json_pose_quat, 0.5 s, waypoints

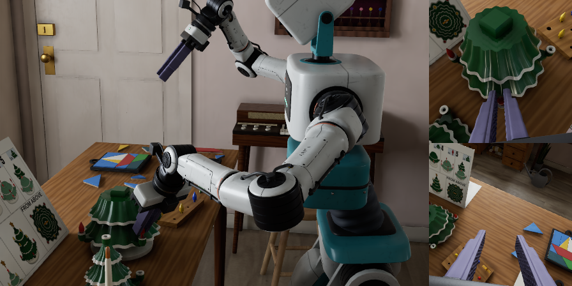R 493 -239 393, 62 16 -77, 25 -97 0, 52. L 490 168 96, 42 -41 -81, -70 -71 0, 12. Base. Camera 244 1419 689, 6 -96 -29, -100 -6 1
{"right": {"position": [0.493, -0.239, 0.393], "rotation": [0.042, -0.932, -0.116, -0.340], "gripper": 0.052}, "left": {"position": [0.490, 0.168, 0.096], "rotation": [0.117, 0.880, -0.362, 0.285], "gripper": 0.012}, "base": [0.000, 0.000, 0.000]}

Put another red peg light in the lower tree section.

{"left": {"position": [0.489, 0.168, 0.089], "gripper": 0.027}, "base": [0.000, 0.000, -0.001]}
